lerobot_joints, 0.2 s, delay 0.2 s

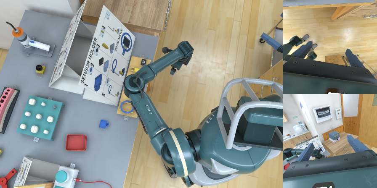R joints 41 63 27 141 -95 77 30, 353 -261 523, 89 45 -7, 45 -89 0, 110. L joints 85 14 -98 85 -100 79 115, 485 8 83, 10 1 -99, 66 -75 6, 110. Torso joints 444. Base. Camera 20 356 1385, 27 -8 -96, -32 -95 -1
{"right_j1.pos": 40.9, "right_j2.pos": 63.1, "right_j3.pos": 27.1, "right_j4.pos": 141.0, "right_j5.pos": -95.1, "right_j6.pos": 77.2, "right_j7.pos": 29.9, "right_grip.pos": 100, "left_j1.pos": 85.0, "left_j2.pos": 13.5, "left_j3.pos": -97.7, "left_j4.pos": 85.0, "left_j5.pos": -99.8, "left_j6.pos": 79.4, "left_j7.pos": 114.8, "left_grip.pos": 100, "t1.pos": 443.8, "forward.pos": 0.0, "left.pos": 0.0, "turn_left.pos": 0.0}

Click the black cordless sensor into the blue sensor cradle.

{"right_j1.pos": 40.5, "right_j2.pos": 62.7, "right_j3.pos": 27.4, "right_j4.pos": 141.1, "right_j5.pos": -95.2, "right_j6.pos": 77.4, "right_j7.pos": 29.8, "right_grip.pos": 100, "left_j1.pos": 92.8, "left_j2.pos": 10.0, "left_j3.pos": -108.5, "left_j4.pos": 78.9, "left_j5.pos": -99.2, "left_j6.pos": 83.0, "left_j7.pos": 125.3, "left_grip.pos": 100, "t1.pos": 445.0, "forward.pos": 0.0, "left.pos": 0.0, "turn_left.pos": 0.0}
